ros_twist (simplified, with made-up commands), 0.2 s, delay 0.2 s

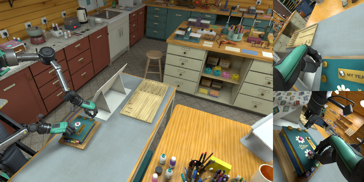R 480 72 83, 39 19 -90, 80 43 43, 3, tips 15 38 125, 23 56 126, 6 56 126, -10 40 66, -21 39 60. L 560 222 90, 1 2 -100, -92 -38 -1, 0, tips 13 -49 120, 23 -50 123, 6 -56 125, -10 -43 56, -22 -42 51. Base. Camera 991 -572 977, -12 78 -61, 99 16 1

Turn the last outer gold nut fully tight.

right_twist: {linear: {x: 0.001, y: 0.000, z: 0.107}, angular: {x: 0.00, y: 0.00, z: 0.00}}
right_gripper: {position: 0.008}
right_thumb: {thumb_x: 0.000, thumb_y: 0.027, thumb_z: -0.007}
right_index: {index_x: 0.000, index_y: 0.000, index_z: 0.000}
right_middle: {middle_x: 0.000, middle_y: 0.000, middle_z: 0.000}
right_ring: {ring_x: 0.000, ring_y: 0.000, ring_z: 0.000}
right_little: {little_x: 0.000, little_y: 0.000, little_z: 0.000}
left_twist: {linear: {x: -0.006, y: -0.018, z: 0.064}, angular: {x: 0.00, y: 0.00, z: 0.00}}
left_gripper: {position: 0.000}
left_thumb: {thumb_x: -0.005, thumb_y: 0.029, thumb_z: 0.019}
left_index: {index_x: 0.001, index_y: -0.003, index_z: 0.011}
left_middle: {middle_x: 0.005, middle_y: -0.002, middle_z: 0.010}
left_ring: {ring_x: 0.000, ring_y: 0.007, ring_z: 0.023}
left_little: {little_x: 0.001, little_y: 0.007, little_z: 0.020}
cmd_vel: {linear: {x: 0.000, y: 0.000}, angular: {z: 0.00}}
